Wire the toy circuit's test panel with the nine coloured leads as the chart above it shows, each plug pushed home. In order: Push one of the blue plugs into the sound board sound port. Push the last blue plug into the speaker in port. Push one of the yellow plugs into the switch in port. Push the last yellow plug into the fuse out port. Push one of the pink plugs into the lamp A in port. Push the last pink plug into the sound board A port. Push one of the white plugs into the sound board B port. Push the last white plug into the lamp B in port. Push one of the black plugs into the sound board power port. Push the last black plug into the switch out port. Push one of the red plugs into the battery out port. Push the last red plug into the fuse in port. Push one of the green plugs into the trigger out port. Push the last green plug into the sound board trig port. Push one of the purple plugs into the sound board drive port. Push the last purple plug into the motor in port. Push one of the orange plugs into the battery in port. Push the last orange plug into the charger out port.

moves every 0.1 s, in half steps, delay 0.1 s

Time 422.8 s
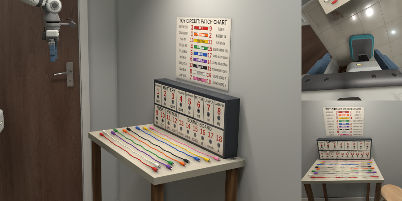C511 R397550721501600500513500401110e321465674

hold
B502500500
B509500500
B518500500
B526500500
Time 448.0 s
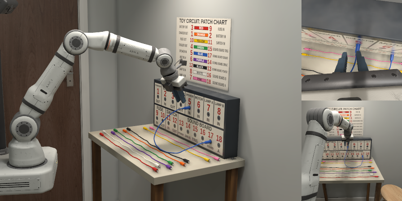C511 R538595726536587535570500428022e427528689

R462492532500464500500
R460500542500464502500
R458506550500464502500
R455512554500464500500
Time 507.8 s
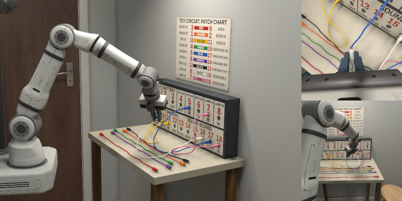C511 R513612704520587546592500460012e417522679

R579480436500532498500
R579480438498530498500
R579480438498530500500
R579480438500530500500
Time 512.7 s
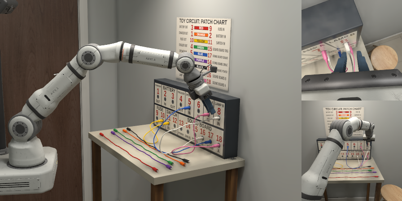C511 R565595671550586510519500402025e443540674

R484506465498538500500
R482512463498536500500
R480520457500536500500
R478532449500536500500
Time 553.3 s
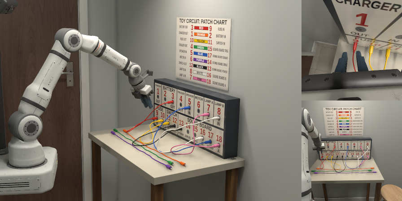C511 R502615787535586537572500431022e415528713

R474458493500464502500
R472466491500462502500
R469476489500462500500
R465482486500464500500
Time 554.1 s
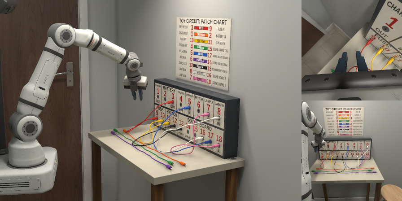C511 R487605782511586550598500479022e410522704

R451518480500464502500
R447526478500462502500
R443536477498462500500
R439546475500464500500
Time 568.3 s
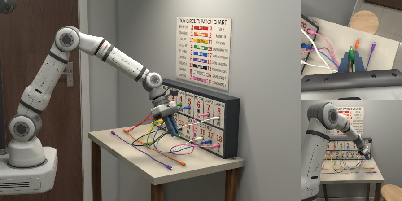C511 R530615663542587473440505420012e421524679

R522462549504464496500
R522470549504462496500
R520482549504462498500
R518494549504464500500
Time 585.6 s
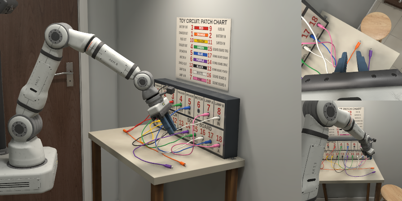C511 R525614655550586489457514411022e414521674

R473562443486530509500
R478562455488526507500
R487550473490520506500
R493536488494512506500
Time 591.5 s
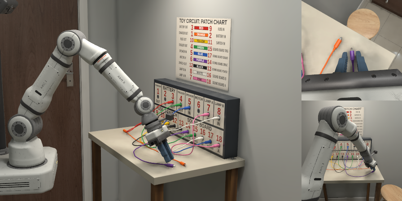C511 R523639646545587478456500410021e427528671

R498516500
hold
hold
R498502500500500500479
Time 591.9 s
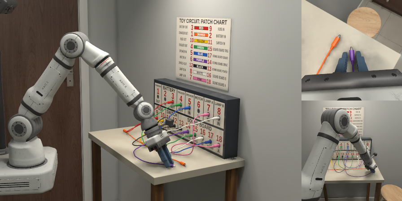C511 R523643646545586478456500410021e429530670

hold
hold
hold
R500502498
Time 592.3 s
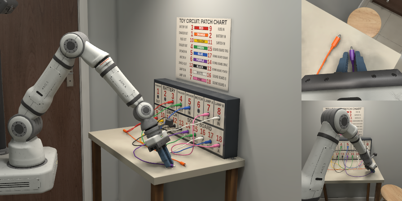C511 R523643646546586478456500410013e429529670

hold
hold
hold
R502484500500496500500
R504464506500488500500
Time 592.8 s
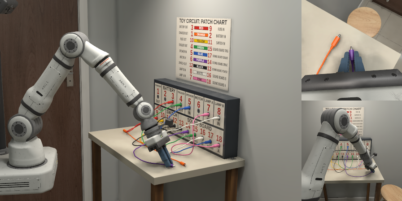C511 R523643646545587478456500410011e429529670

R507440522500478500500
R510430541500472500500
R515432561500468500500
R521438575500466500500
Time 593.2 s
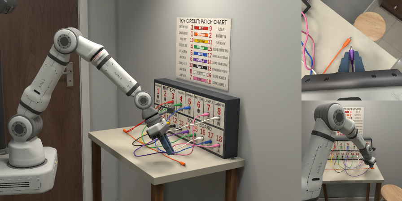C511 R524630652548586486472500404011e423526672

R524444583500466500500
R524448583502466500500
R526450585502466500500
R528452585502466500500
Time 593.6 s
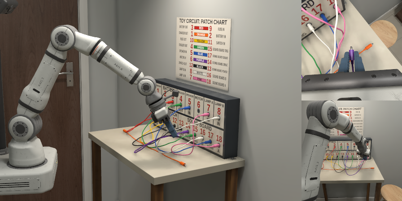C511 R529618670550587499497500400011e419523676

R530456585500466500500
R530456585500466500500
R532458588502468500500
R536462584502468500500
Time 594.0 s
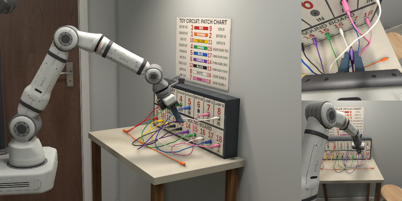C511 R536608689549587511523500403011e420524680

R545474574500468500500
R551484562500472498500
R544494544502480498500
R533500526502488500500
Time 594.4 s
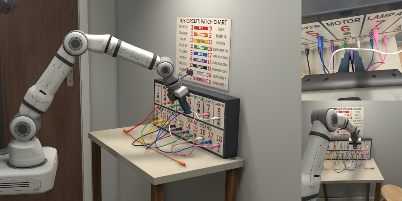C511 R546603704545587521543500410011e428529684

R518500511500494500500
hold
hold
hold
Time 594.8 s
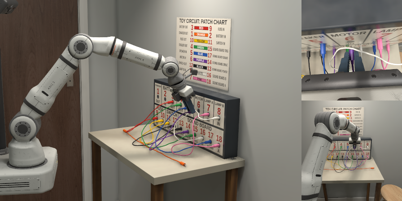C511 R549603706544587523547500412011e433532685

hold
R506500502
R512500507502500498500
R514500509
R514500509
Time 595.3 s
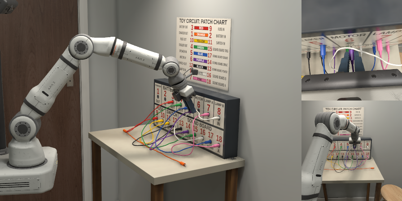C511 R550603707545586524547500412011e434532685

R514500509
R516500509
R518500509
R520500509
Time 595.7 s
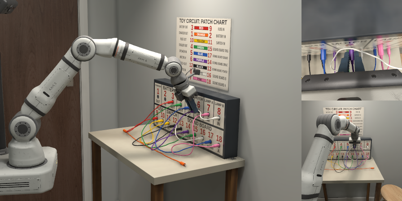C511 R552603708544587524547500412011e436534686

hold
R510500504
hold
hold
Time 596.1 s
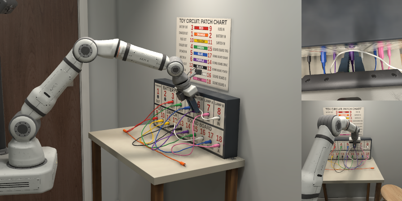C511 R554603709544587524547501412011e438536686

hold
R504500500
R498500498
R496500498500500498500
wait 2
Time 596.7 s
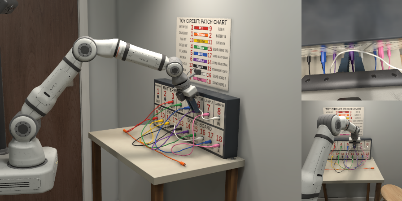C511 R554603709545586524547500412011e437535686

R496500498500500502511
hold
hold
R498498498
hold
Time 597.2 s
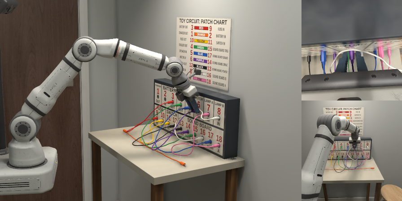C511 R553603709544586524547501412022e437535686

hold
R492494496500504500500
R480486489500510500500
R467474478500518498500
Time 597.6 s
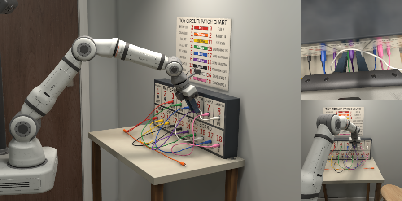C511 R552603708545586523545501411022e436534686

R459468468498528500500
R460468462498534500500
R466474458500536500500
R474484455500538500500
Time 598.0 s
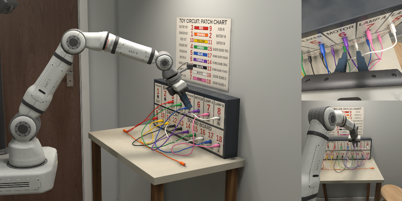C511 R544596701549586513525500403022e426527685

R480492451500540500500
R484502449500540502500
R487508445500538502500
R491518444498538500500
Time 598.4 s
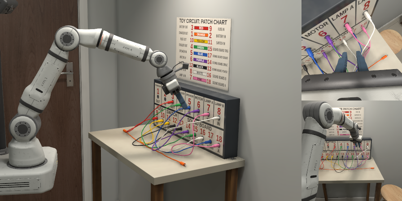C511 R540595690550586499496501400022e420524684

R491522442498540500500
R491530440500540500500
R493536438500538500500
R493544436500538500500
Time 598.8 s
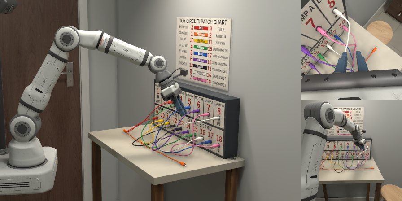C511 R538601677548586484467501406022e421524682

R493550434498538500500
R493552434498538500500
R493556434500540500500
R493560438500540500500
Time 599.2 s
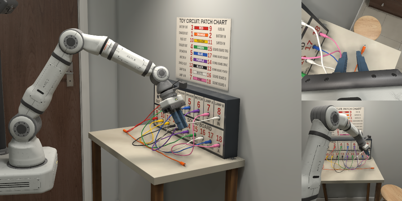C511 R537612663541586471441500419022e425527680

R495560446500538500500
R496556456500536500500
R497552468498534500500
R499542482498528500500
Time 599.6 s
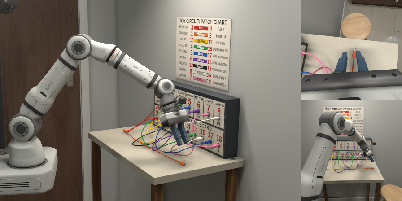C511 R536625651531586461421501439022e433532678

R498528494500520500500
R498514498500512500500
R498506500
hold
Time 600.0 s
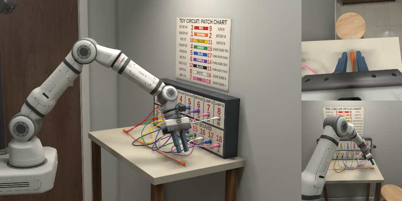C511 R535631650525586456413500450022e439536678

hold
hold
R500516500500502500500
R500532502500506502500
R500546504
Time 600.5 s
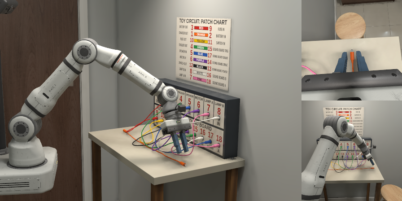C511 R535632650525586456413500451022e439537678

R500548502502504500500
R498540500
R500530500
hold
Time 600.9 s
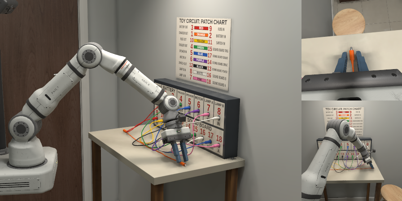C511 R535642650523587456412500453022e444541678

R500504500
hold
R500502500500500500478
hold
hold
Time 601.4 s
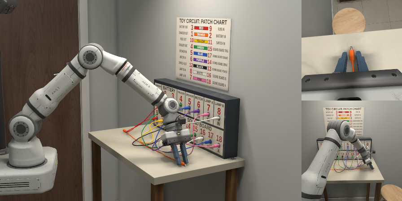C511 R535643650524587456412500453022e444541678

hold
hold
hold
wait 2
R494488500500494502500
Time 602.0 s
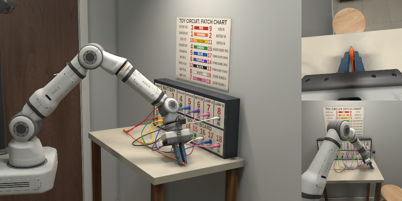C511 R536643651524587456412501453011e444541678

R488470501500486502500
R472448505500476500500
R452436508500470500500
R433432511500470500500
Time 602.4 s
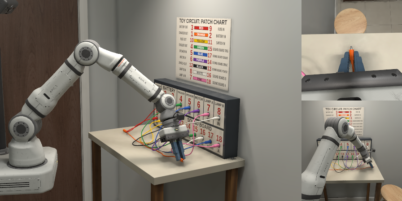C511 R532637651527587459417500445011e438536678

R423436512500470500500
R417442512500472500500
R413444514502474500500
R411448516502474502500
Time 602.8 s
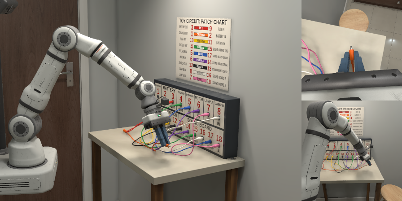C511 R516624654537586465432500427011e417522678

R411450518500474502500
R413450522500474502500
R415448530500474502500
R420450542502472500500
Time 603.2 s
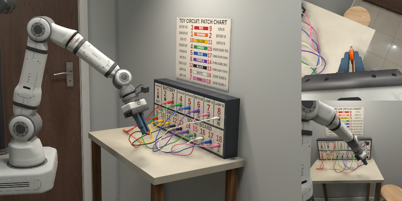C511 R497612658543587474448500415011e392514678

R429450555502470500500
R439452565500470502500
R448456576500468502500
R460460586502468502500
